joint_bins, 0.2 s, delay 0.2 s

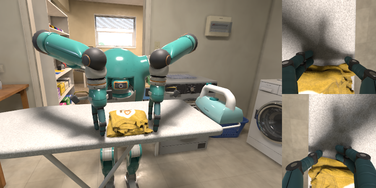R joints 135 50 -105 75 -62 76 36, 602 -115 896, -1 3 -100, -98 -19 0, 30, tips 0 -24 145, 12 23 146, -12 23 147. L joints 138 47 -108 78 -60 73 39, 587 82 897, 0 -4 -100, 98 -19 1, 76, tips 0 47 145, 12 -46 147, -12 -46 147. Torso joints 368. Camera 1114 -94 1165, -94 22 -28, 22 98 2

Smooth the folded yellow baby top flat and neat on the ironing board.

128 127 128 127 128 128 129 61 128 128 128 128 128 128 128 128 128 128 127 128 128 128 128 129 154 128 128 128 128 128 128 128 128 128 128
